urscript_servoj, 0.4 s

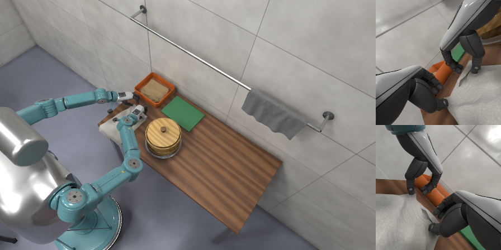R joints 67 8 -80 65 5 -50 73, 663 8 27, 36 6 -93, 92 16 37, 23, tips 15 28 125, 21 66 126, 4 66 125. L joints 58 21 -56 65 41 -30 11, 689 98 32, 33 -17 -93, -82 44 -37, 24, tips 15 -28 124, 21 -66 126, 4 -66 125. Torso joints 296. Base. Camera 120 -666 1372, 42 27 -87, 61 -79 6
servoj([1.1666, 0.1339, -1.4036, 1.1420, 0.0795, -0.8668, 1.2701]) # right
rq_move(194) # right
set_thumb([0.015, 0.028, 0.125]) # right
set_index([0.021, 0.066, 0.126]) # right
set_middle([0.004, 0.066, 0.125]) # right
servoj([1.0172, 0.3644, -0.9817, 1.1315, 0.7106, -0.5153, 0.1901]) # left
rq_move(192) # left
set_thumb([0.015, -0.028, 0.124]) # left
set_index([0.021, -0.066, 0.126]) # left
set_middle([0.004, -0.066, 0.125]) # left
set_torso([0.296])
set_base([0.000, 0.000, 0.0000])

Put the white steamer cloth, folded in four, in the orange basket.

servoj([1.2108, 0.0999, -1.3824, 1.0542, 0.1382, -0.8248, 1.2118]) # right
rq_move(175) # right
set_thumb([0.015, 0.024, 0.125]) # right
set_index([0.021, 0.070, 0.126]) # right
set_middle([0.004, 0.070, 0.125]) # right
servoj([1.0862, 0.3212, -0.9962, 1.0401, 0.7837, -0.5156, 0.1308]) # left
rq_move(175) # left
set_thumb([0.015, -0.025, 0.124]) # left
set_index([0.021, -0.069, 0.126]) # left
set_middle([0.004, -0.069, 0.125]) # left
